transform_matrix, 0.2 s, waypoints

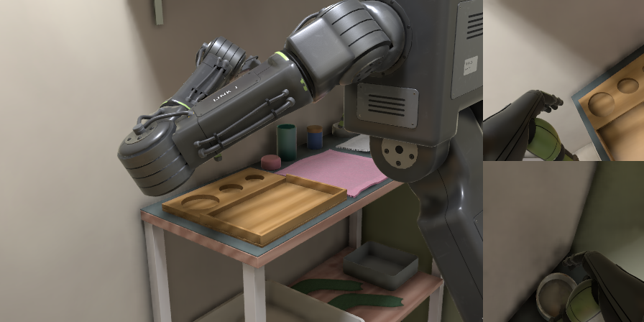R 552 -591 47, 41 11 -91, 25 -97 0, 96, tips 15 -11 123, 24 105 124, 6 105 125, -10 40 66, -21 39 60. L 417 181 177, 0 0 -100, -100 0 0, 96, tips 15 12 123, 21 -106 124, 4 -106 125, -13 -107 122, -28 -104 102. Base. Camera -428 955 544, 65 -69 -33, -74 -67 -4
right matrix: 0.877 0.252 0.410 0.552 0.227 -0.968 0.111 -0.591 0.424 -0.004 -0.906 0.047; gripper: 0.096; thumb: 0.015 -0.011 0.123; index: 0.024 0.105 0.124; middle: 0.006 0.105 0.125; ring: -0.010 0.040 0.066; little: -0.021 0.039 0.060
left matrix: 0.000 -1.000 -0.002 0.417 -1.000 0.000 0.000 0.181 0.000 0.002 -1.000 0.177; gripper: 0.096; thumb: 0.015 0.012 0.123; index: 0.021 -0.106 0.124; middle: 0.004 -0.106 0.125; ring: -0.013 -0.107 0.122; little: -0.028 -0.104 0.102
base: 0.000 0.000 0.000

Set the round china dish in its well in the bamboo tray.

right matrix: 0.877 0.252 0.410 0.552 0.226 -0.968 0.110 -0.591 0.425 -0.003 -0.905 0.030; thumb: 0.015 -0.012 0.123; ring: -0.010 0.041 0.066; little: -0.021 0.039 0.059
left matrix: 0.000 -1.000 -0.001 0.417 -1.000 0.000 0.000 0.182 0.000 0.001 -1.000 0.177
